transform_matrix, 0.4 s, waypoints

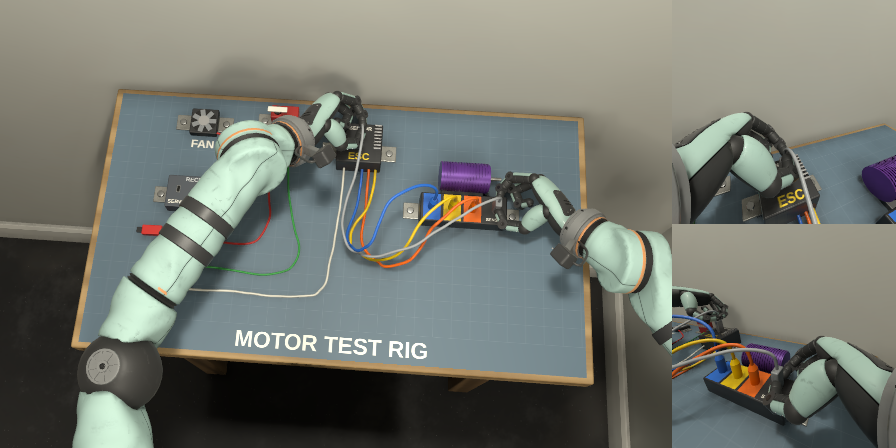R 687 -195 31, 4 75 -66, 100 1 8, 4, tips 19 26 91, 15 48 92, 5 38 53. L 781 -13 62, -1 -73 -68, -100 4 -2, 0, tips 16 -33 89, 16 -44 91, 5 -38 53. Base. Camera 343 9 979, 31 1 -95, 3 -100 -1
right matrix: -0.069 0.997 0.045 0.687 0.665 0.012 0.746 -0.195 0.743 0.081 -0.664 0.031; gripper: 0.004; thumb: 0.019 0.026 0.091; index: 0.015 0.048 0.092; middle: 0.005 0.038 0.053
left matrix: -0.038 -0.999 -0.014 0.781 -0.682 0.036 -0.731 -0.013 0.731 -0.018 -0.683 0.062; gripper: 0.000; thumb: 0.016 -0.033 0.089; index: 0.016 -0.044 0.091; middle: 0.005 -0.038 0.053
base: 0.000 0.000 0.000

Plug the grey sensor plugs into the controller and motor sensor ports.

right matrix: -0.061 0.997 0.036 0.688 0.661 0.013 0.750 -0.193 0.748 0.070 -0.660 0.028; gripper: 0.007; thumb: 0.019 0.024 0.091; index: 0.015 0.051 0.092
left matrix: -0.039 -0.999 -0.015 0.782 -0.681 0.037 -0.732 -0.014 0.732 -0.018 -0.682 0.059; gripper: 0.017; thumb: 0.014 -0.017 0.091; index: 0.014 -0.061 0.091; middle: 0.005 -0.037 0.062
